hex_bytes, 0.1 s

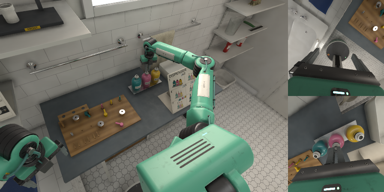R 88 780 888, 0 100 1, 95 0 31, 10. L -270 586 145, 0 100 0, 54 0 84, 110. Base. Camera 957, 6 78 63, 100 -8 0

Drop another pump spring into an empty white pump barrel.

800800800800800800FFF800800800800800800000800800800
